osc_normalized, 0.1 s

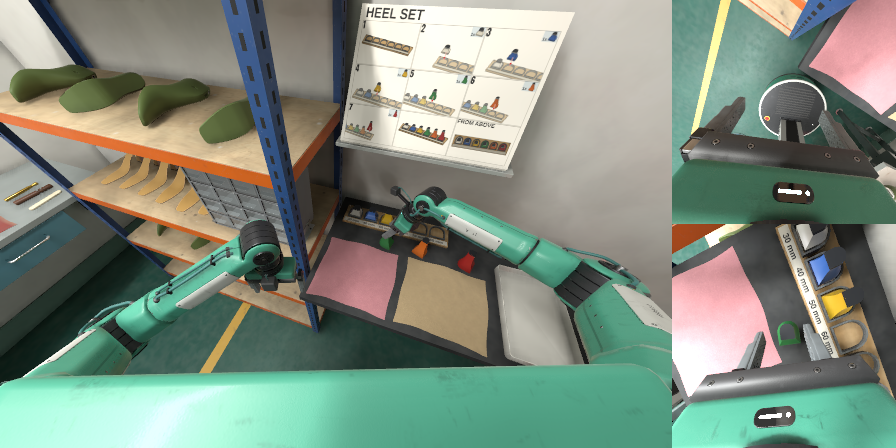R 643 -208 93, 24 35 -91, 83 -55 1, 56. L 398 146 154, 0 0 -100, 0 -100 0, 110. Base. Camera 133 -2 730, 65 -1 -76, -2 -100 0

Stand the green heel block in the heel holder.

[0.006, -0.007, -0.056, 0.000, 0.000, 0.000, -0.04, 0.000, 0.000, 0.000, 0.000, 0.000, 0.000, -1.00, 0.000, 0.000, 0.000]
